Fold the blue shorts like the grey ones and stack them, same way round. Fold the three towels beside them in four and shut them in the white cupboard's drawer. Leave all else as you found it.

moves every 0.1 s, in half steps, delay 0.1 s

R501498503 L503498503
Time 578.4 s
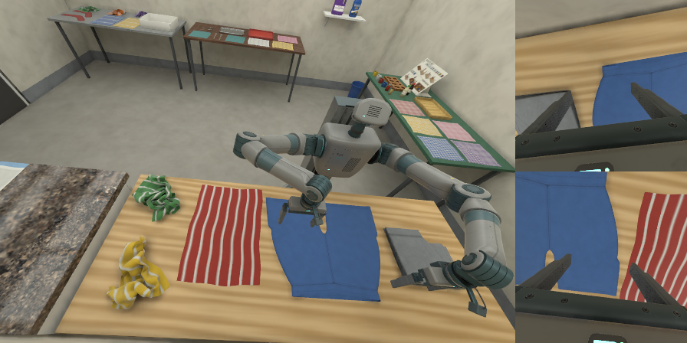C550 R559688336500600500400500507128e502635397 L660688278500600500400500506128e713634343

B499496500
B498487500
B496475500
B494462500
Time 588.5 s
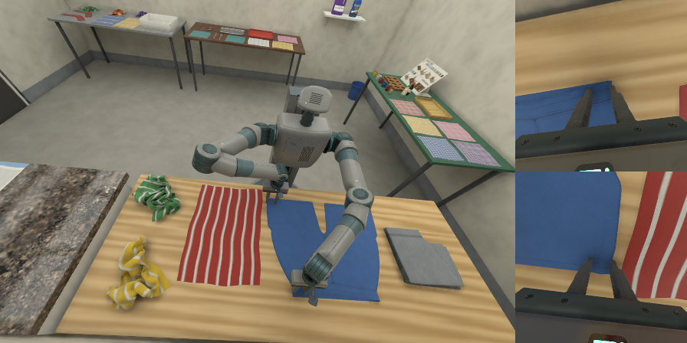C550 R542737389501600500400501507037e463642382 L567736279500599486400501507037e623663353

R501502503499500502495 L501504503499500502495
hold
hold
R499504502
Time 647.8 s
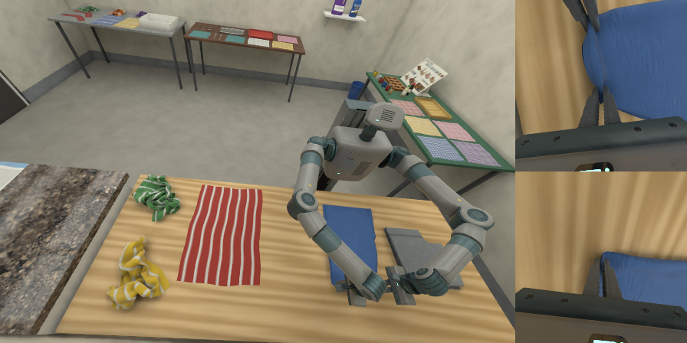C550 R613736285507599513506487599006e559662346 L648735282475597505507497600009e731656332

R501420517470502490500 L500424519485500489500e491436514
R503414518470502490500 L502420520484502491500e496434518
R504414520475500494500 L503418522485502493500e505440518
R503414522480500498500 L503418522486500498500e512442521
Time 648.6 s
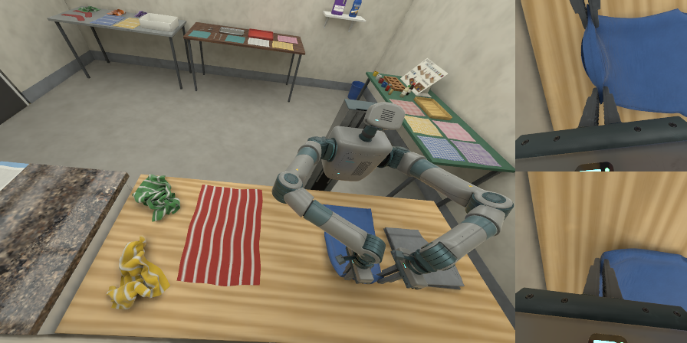C550 R613713290513598488507511599006e542648357 L649713287482598490507511599009e734636338

R504416533485500501500 L502416532485500499500e515442530
R503416535485500501500 L502416532485500499500e515442532
R503418535485500501500 L503416535485500501500e514442534
R503418535485500501500 L503418535485500501500
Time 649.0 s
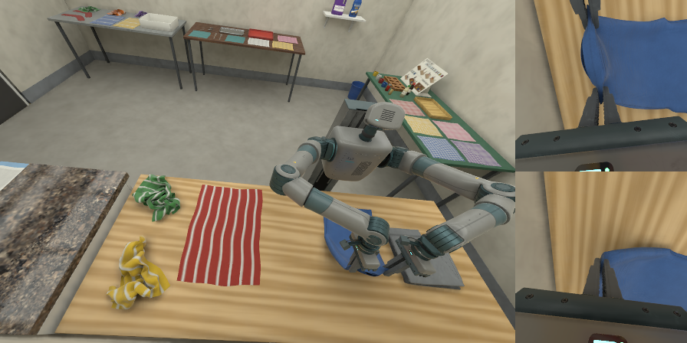C550 R614699295513597479507521598006e539642362 L649699292482597482507520598009e737626343

R503420535483500501500 L503418535485500501500
R505420537483500501500 L503420535483500501500
R502420539483500501500e487458534 L505420537483500501500
R503420541483500501500 L504420539483500501500
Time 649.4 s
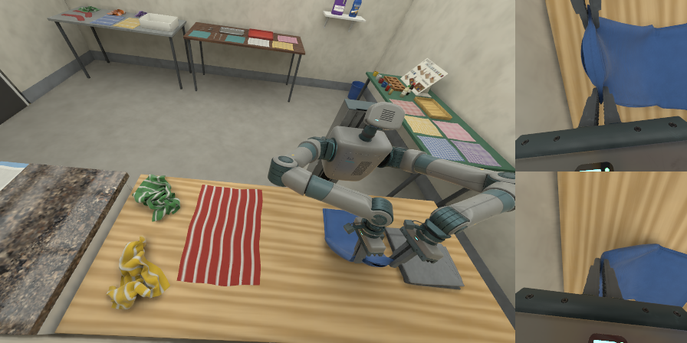C550 R614686300512595470507529595006e536635367 L649686297481595473507528596009e740618349

R503422541482500503500 L503420541483500501500e515450543
R505422544482500503500 L503422543483500501500e515450545
R503422543483500501500 L503422543483500501500e515450545
R504422546483500501500 L505424544482500503500e515454545
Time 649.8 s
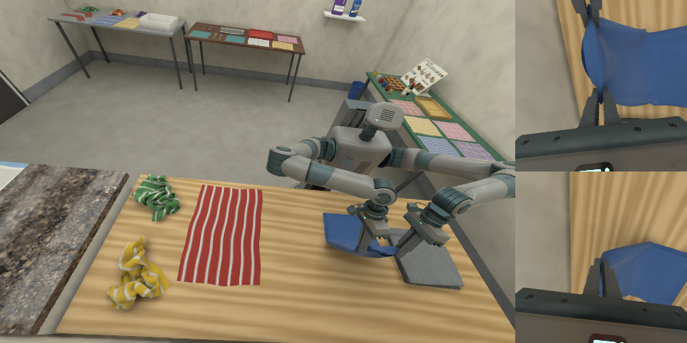C550 R614676305512592462506537593006e534629373 L650675302481592466507536593009e743610356

R503428543483500501500 L505428544485500501500
R504438539485500501500 L504436539485500501500
R504450533489500501500 L504448533489500501500
R503462524491500501500 L503462524491500501500
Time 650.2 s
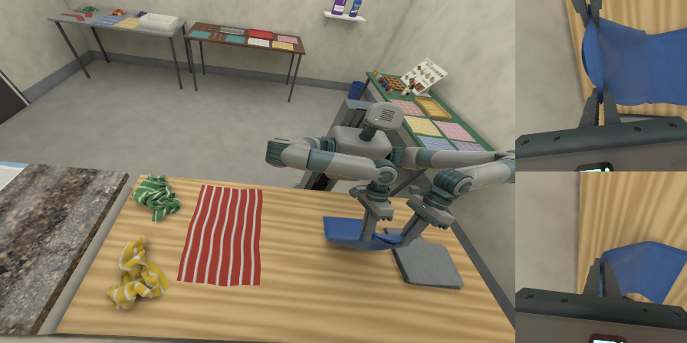C550 R615663313511588453506547588006e532623379 L650662310480588456506546589009e745602363

R501476515 L501476515
hold
hold
hold
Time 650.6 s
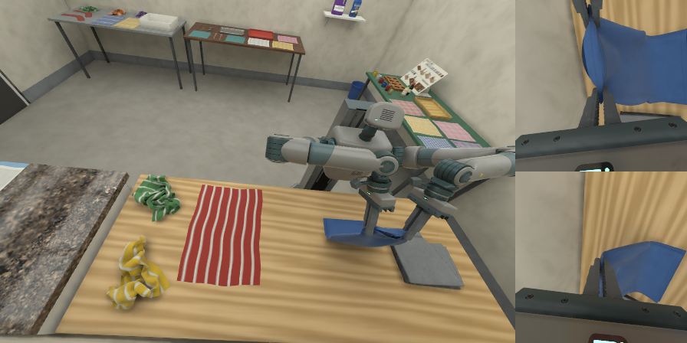C550 R615658316511586450506550587006e532621381 L650658312480586453506549587009e746600366

hold
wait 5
R503492503e500494500 L501490503e498494499
R503480503e500482500 L501480503e498482499
R503464503e500466500 L501464503e498466499
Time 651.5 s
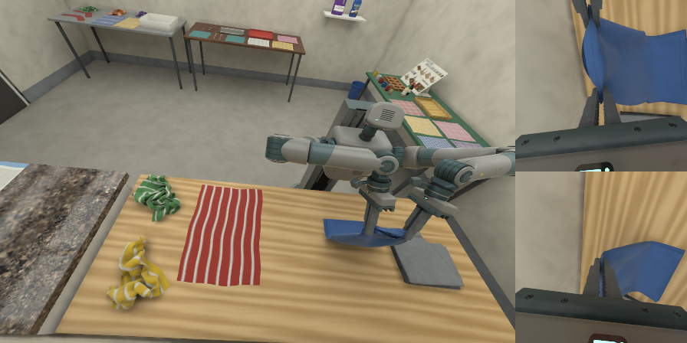C550 R615658316511586450506550587006e532621381 L650658313480586453506549587009e746600366

R501448503e501454498 L503448503e499454497
R501434503e503444499 L503434503e499446497
R501428503e503442499 L501428503e499444497
R501430503e503442499 L501430503e499444497
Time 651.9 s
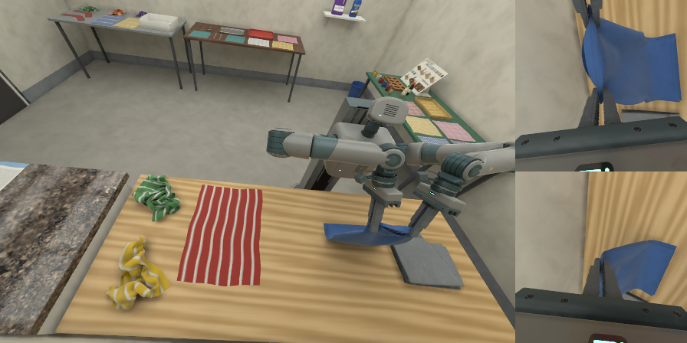C550 R615651316511586450506550587006e532614381 L650651313480586453506549587009e746593366

R501436503e501444498 L501436503498500499500e499444497
R501440503e501444498 L501438503e499444497
R501444503e499446497 L501444503e499446496
R501444503e499446497 L501442503e499446496
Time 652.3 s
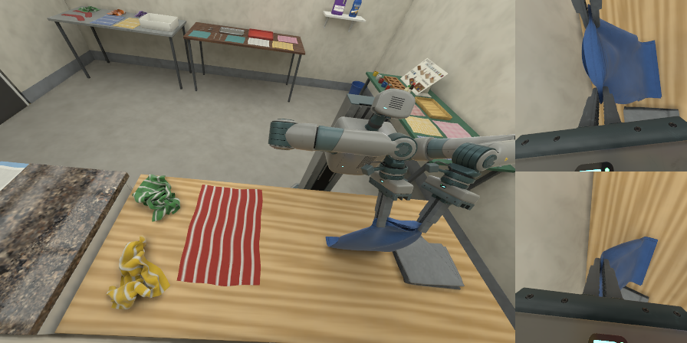C550 R615640316511586450506550587006e532604381 L650639313480586453506549587009e746584366

R501440503e501446498 L501440503e499446496
R501440503e501446498 L501440503e499446497
R501442503e501448498 L503442503e501446498
R503442503e501448498 L503444503e501448498
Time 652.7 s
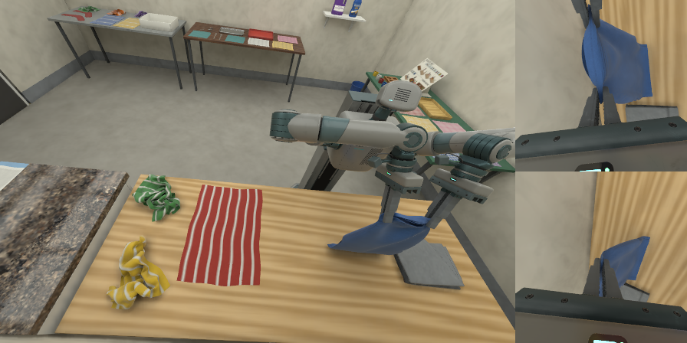C550 R615632316511586450506550587006e532596381 L650632313480586453506549587009e746575366

R503446503e501450496 L503446503e501448496
R503444503e501448496 L501444503e499448496
R501448503e499448497 L501446503e499448496
R501456503e497452497 L501456503e500450494
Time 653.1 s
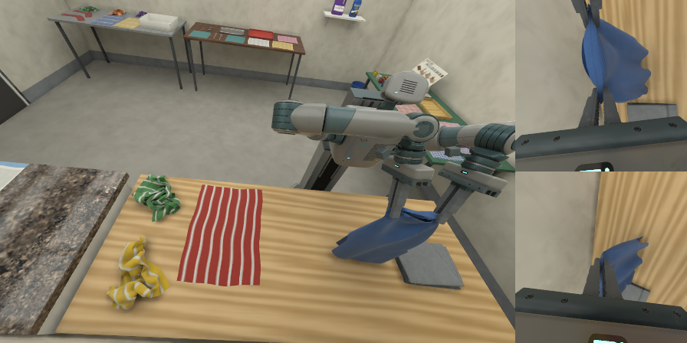C550 R615623316511586450506550587006e532587381 L650622313480586453506549587009e746566367

R501470503 L501470503e500466494
R501484503
hold
L501496503
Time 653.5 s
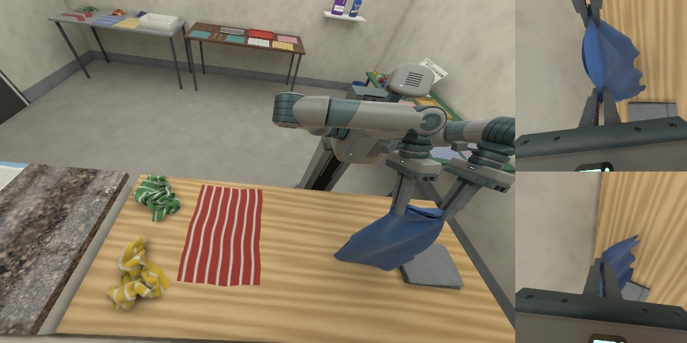C550 R615618316511586450506550587006e532581381 L650618313480586453506549587009e746560366

hold
hold
hold
hold
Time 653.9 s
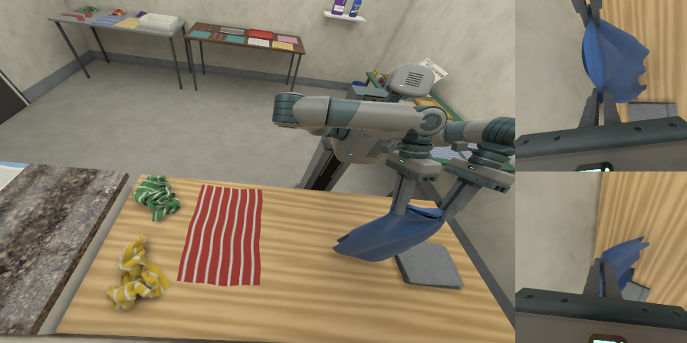C550 R615618316511586450506550587006e532580381 L650618313480586453506549587009e746559366

hold
hold
hold
hold
